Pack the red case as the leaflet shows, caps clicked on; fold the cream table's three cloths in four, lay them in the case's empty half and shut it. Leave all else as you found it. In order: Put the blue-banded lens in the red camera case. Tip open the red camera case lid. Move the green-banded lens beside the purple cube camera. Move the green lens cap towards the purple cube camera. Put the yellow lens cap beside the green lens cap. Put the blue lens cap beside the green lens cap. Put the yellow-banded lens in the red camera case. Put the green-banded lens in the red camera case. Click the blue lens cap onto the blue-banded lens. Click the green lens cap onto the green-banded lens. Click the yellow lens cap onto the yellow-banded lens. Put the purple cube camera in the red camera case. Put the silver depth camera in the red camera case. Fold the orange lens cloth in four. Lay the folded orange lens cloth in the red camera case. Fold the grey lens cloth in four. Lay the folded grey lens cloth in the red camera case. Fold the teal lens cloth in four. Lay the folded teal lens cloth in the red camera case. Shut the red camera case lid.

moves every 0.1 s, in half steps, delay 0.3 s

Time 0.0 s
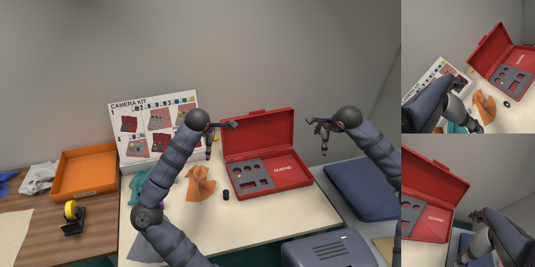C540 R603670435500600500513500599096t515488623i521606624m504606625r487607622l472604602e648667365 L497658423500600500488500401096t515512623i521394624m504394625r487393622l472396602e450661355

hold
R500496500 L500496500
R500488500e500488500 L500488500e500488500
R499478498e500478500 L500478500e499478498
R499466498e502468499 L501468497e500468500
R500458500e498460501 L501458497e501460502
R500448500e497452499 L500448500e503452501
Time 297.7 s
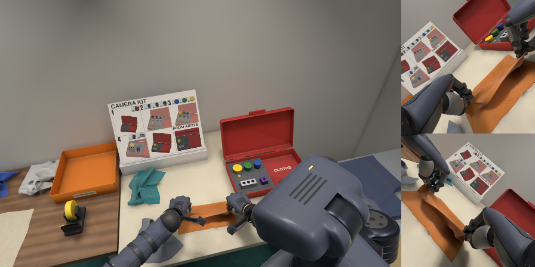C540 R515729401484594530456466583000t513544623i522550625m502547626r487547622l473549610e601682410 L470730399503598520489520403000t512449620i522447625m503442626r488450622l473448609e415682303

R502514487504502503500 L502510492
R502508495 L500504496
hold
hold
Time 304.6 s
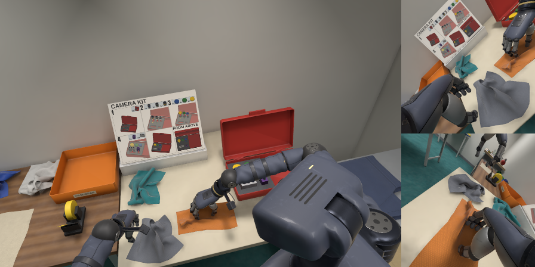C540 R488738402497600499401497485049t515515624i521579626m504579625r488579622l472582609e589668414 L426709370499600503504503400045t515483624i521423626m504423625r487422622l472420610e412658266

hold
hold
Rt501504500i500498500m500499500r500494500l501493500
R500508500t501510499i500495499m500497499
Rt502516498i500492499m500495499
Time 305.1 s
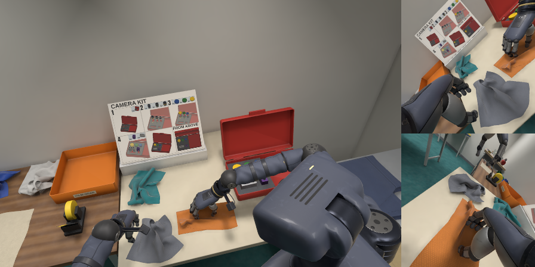C540 R488738402498600500401498485050t514514624i521579626m504579625r488579622l472582609e589668414 L426709370499600503504503400045t515483624i521423626m504423625r487422622l472420610e412658266

Ri500493499r500497500l500498500
R502506499t501513498i500493500m500495500r500497500l500497500
Rt500505500i500496500r500495500l500496500
Rt500502500r500497500
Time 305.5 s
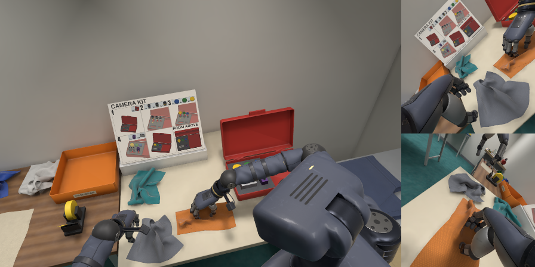C540 R488739402498600500401498485032t516526623i521572625m504575625r488573622l473575609e588668413 L426709370499600503504503400045t515483624i521423626m504423625r487422622l472420610e412658266

R501506502t500495501i500501500m501500500r500501500l500501500
Rt499491501i500504500m500502500r500504500l500504500
R502508499t499489502i500505501r500505500l500505500
Rt499489502m500502501
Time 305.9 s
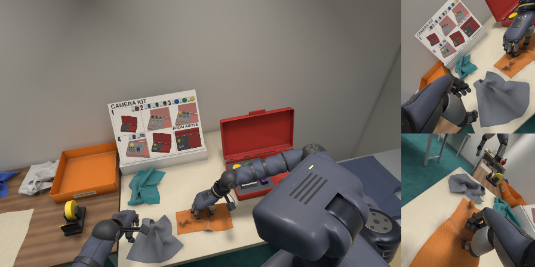C540 R488739402497600500401497485024t516531622i521569625m504572625r488569622l473571609e589668413 L426709370499600503504503400045t515483624i521423626m504423625r487422622l472420610e412658266

Rt499489502i501503501
Rt500494502i500499500m500499501r500499500l500499500
Rt500495501m500498500
Rt500502500i500496499r500493500l500493500
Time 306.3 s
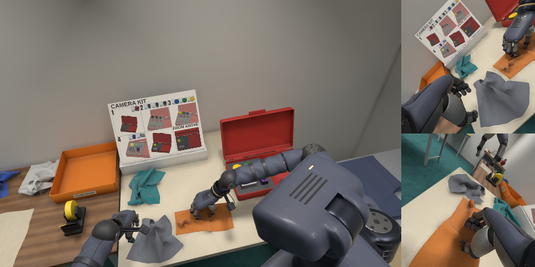C540 R488738402497600500401497485035t515524624i521574626m504574625r488574622l473576609e589668413 L426709370499600503504503400045t515483624i521423626m504423625r487422622l472420610e412658266

Rt501512497i500491498m500496498r500493500
Rt502520495i500488497m500494498
R501508502l500498500
Rt502517495i500491498m500494499r500498500l500498500
Rt500507498i500495499r500497500l500497500
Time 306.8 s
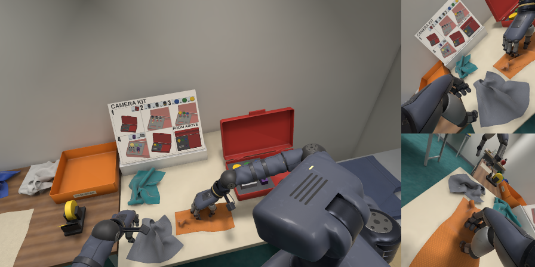C540 R488739402498600500401498485025t515528623i521567624m504571625r488568622l473570609e589668413 L426709370499600503504503400045t515483624i521423626m504423625r487422622l472420610e412658266

R503506501t499500501i500499500m500497500r500496500l500496500
R503508501t499495502i500500501m500499501r500496500l500496500
R503510501t499493503i500501501l500496500
Rt499492503i500502502r500498500
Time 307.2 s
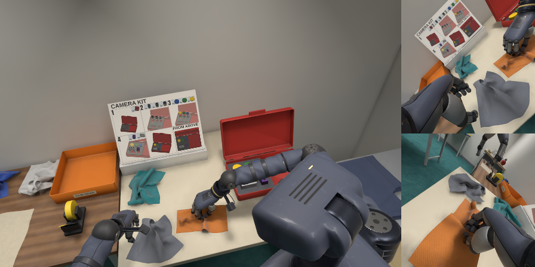C540 R488739402497600499401497485004t517543619i521560623m504566623r488565622l473567609e589669413 L426709370499600503504503400045t515483624i521423626m504423625r487422622l472420610e412658266

R504512500t499493502i500503501m500500501
Rt499493502i500504501r500499500l500499500
Ri500504501l500501500
R503512501t499492502i500505501m500501501r500503500l500503500
Rr500504500l500505500
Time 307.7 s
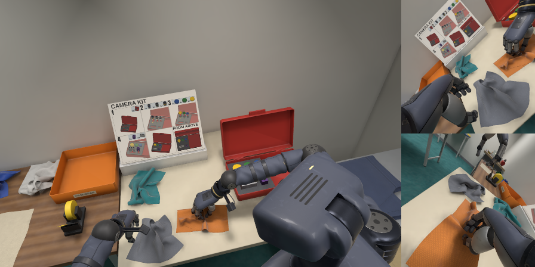C540 R488739402496600500401496485010t516537622i521561624m504565624r488561622l472562609e589669413 L426709370499600503504503400045t515483624i521423626m504423625r487422622l472420610e412658266

Rt499491502i500504501r500505500
Rt500497502i500502501r500498500l500498500
Rt501507499i500497500m500499500
R504510500t502516495i500492498m500496499
Rt502519493i500490497m500494499l500498500
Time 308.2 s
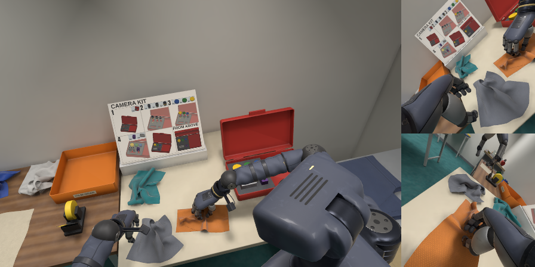C540 R488739402497600500401497485014t515535622i521563624m504565624r488565622l472567609e589669413 L426709370499600503504503400045t515483624i521423626m504423625r487422622l472420610e412658266

R503510501t502519492i500489496m500493498r500498500l500498500
Rt501515494l500498500
Rt502520490i499487495m500494498r500498500l500498500
Rt502521489i499485495m500494498r500498500l500498500
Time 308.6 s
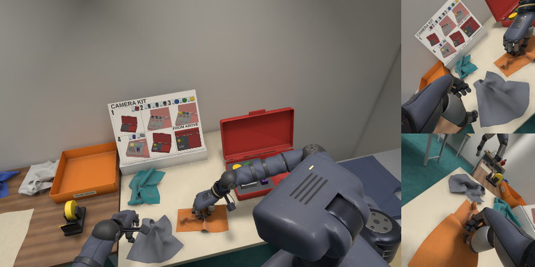C540 R488739402497600499401497485002t516543621i521560624m504562624r488561622l472563609e589669413 L426709370499600503504503400045t515483624i521423626m504423625r487422622l472420610e412658266

Rt502522489r500498500
Ri500484495m501494498
Rm501494498r500498500l500498500
R503510501t503522488i499483494m501493498r500498500
Rt502523488r500498500l500498500
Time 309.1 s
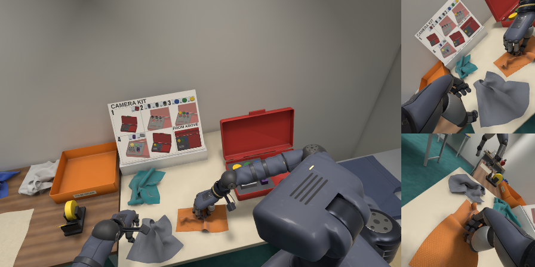C540 R488739402496600499401496485000t517545621i521560624m504559624r488558622l472560609e589669413 L426709370499600503504503400045t515483624i521423626m504423625r487422622l472420610e412658266

Ri499483493m500493497
Ri500482493m500493497r500498499l500499500
Rt503524487m500492497l500499500
hold
Rr500499500l500499500
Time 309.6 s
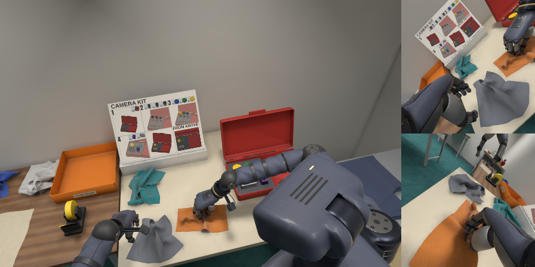C540 R488739402496600499401496485000t517545621i522560625m504559624r488556622l472558609e589669413 L426709370499600503504503400045t515483624i521423626m504423625r487422622l472420610e412658266

R502510499i497482493
R502502499r500499500
R503494501
R501488502t503524487i499481492m501492496r500499500l500499500
R500480500
R502474499
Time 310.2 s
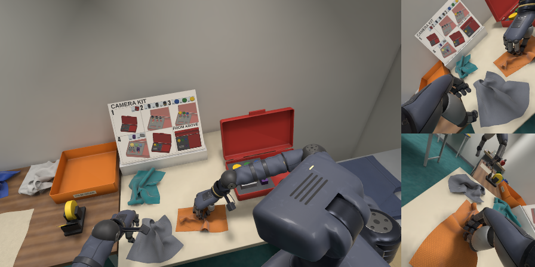C540 R488738402497600499401497485000t516546621i521560625m504558624r488554621l472556609e589668413 L426709370499600503504503400045t515483624i521423626m504423625r487422622l472420610e412658266

R500472500m500493497
R500470500
R500470500i496481492
R500470500
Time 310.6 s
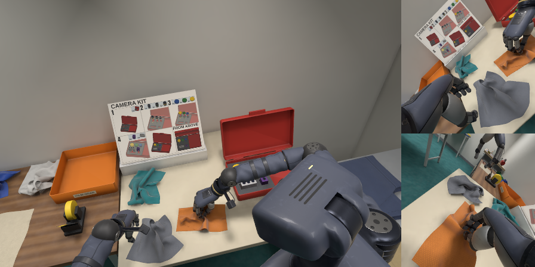C540 R488734402497600499401497485000t517548620i524559625m505557624r488554621l472555609e590666414 L426709370499600503504503400045t515483624i521423626m504423625r487422622l472420610e412658266

R499472498
R499482498
R500494500
Ri499480492
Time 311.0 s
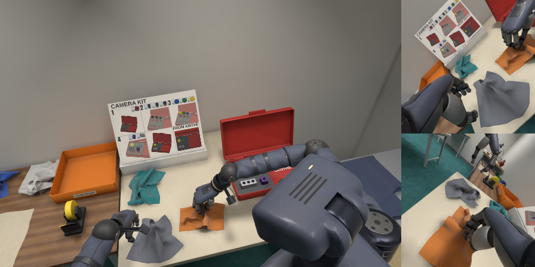C540 R488728402497600499401497485000t516548620i521560625m504556624r488554621l472555609e590663414 L426709370499600503504503400045t515483624i521423626m504423625r487422622l472420610e412658266

hold
Rr500499500
hold
hold
R500484500m500493497
